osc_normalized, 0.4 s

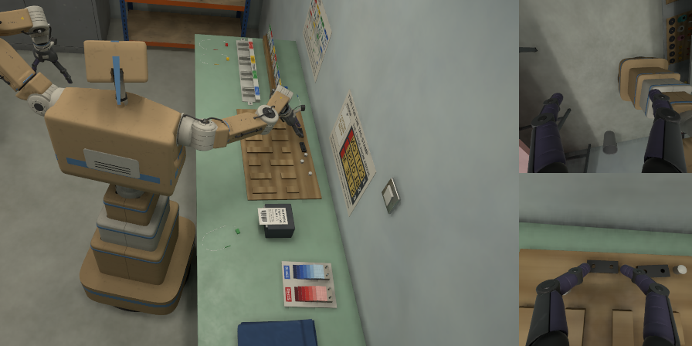R 497 -658 40, 17 -59 -79, -96 -28 0, 45, tips 0 -31 146, 0 30 147. L 290 413 234, 0 0 -100, 0 -100 0, 126, tips 0 75 146, 0 -74 147. Base. Camera -978 -474 1528, 62 -2 -79, 16 -98 15

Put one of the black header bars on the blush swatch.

[0.031, 0.006, -0.034, 0.000, 0.000, 0.000, 0.28, 0.000, 0.000, 0.000, 0.000, 0.000, 0.000, 0.000, 0.000, 0.000, 0.000, 0.000, 0.000, -1.00, 0.000, 0.000, 0.000, 0.000, 0.000, 0.000, 0.000, 0.000, 0.000]
